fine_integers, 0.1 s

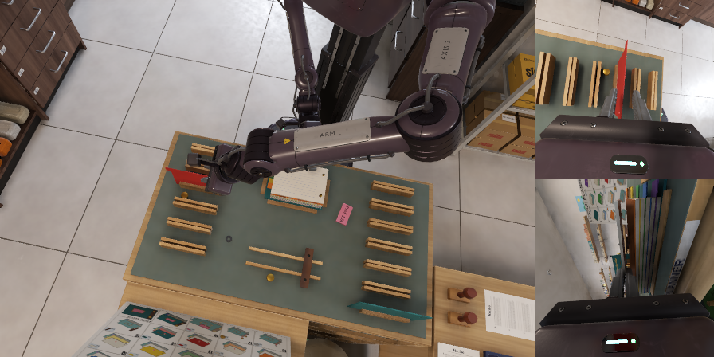R 311 168 59, 74 67 -5, -4 -3 -100, 3. L 546 -6 139, 8 -53 -85, -85 -48 22, 26. Base. Camera 770 324 988, -34 -22 -91, -65 76 6
31138,16805,5878,-15095,6802,-6377,287,54609,-591,13924,23334,-12687,4674,2611,0,0,0

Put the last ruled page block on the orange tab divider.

31110,16744,5906,-15383,6987,-6246,0,54385,-609,12245,23796,-13388,5524,2611,3,-5,-2
